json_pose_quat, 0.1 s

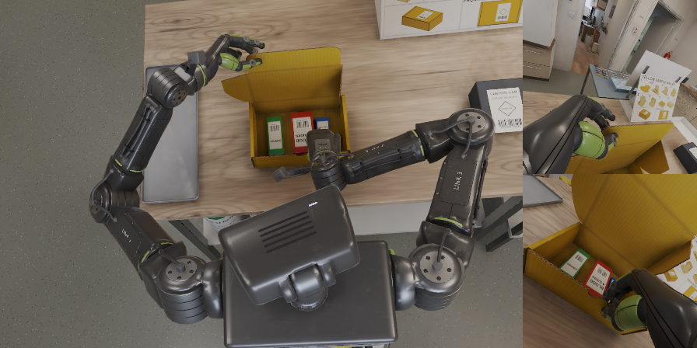R 386 -37 923, 8 1 -100, 100 1 8, 0, tips 16 41 124, 25 52 124, 7 52 124, -10 43 56, -22 42 51. L 544 81 1132, -1 -86 -51, -100 -1 2, 9, tips 16 -41 122, 23 -79 129, 7 -52 125, -10 -40 60, -21 -40 54. Base. Camera -87 -12 2179, 32 8 -94, -4 -99 -10
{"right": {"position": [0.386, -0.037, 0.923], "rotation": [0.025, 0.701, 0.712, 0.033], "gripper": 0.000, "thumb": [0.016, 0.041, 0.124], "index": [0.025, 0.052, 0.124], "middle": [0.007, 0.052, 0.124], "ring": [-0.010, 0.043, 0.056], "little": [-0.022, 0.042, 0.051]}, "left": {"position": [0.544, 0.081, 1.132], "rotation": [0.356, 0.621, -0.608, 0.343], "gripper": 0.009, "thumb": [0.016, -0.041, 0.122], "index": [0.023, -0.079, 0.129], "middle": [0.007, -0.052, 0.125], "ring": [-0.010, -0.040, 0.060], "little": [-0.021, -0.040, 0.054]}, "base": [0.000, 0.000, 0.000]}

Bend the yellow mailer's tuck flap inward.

{"right": {"position": [0.386, -0.039, 0.910], "rotation": [0.024, 0.702, 0.711, 0.025], "thumb": [0.020, 0.077, 0.103], "index": [0.019, 0.035, 0.116], "middle": [0.005, 0.035, 0.114], "ring": [-0.010, 0.044, 0.055]}, "left": {"position": [0.543, 0.081, 1.131], "rotation": [0.345, 0.616, -0.614, 0.353], "gripper": 0.000, "thumb": [0.020, -0.069, 0.107], "index": [0.023, -0.078, 0.129], "middle": [0.004, -0.029, 0.111], "ring": [-0.010, -0.041, 0.058], "little": [-0.021, -0.040, 0.053]}}
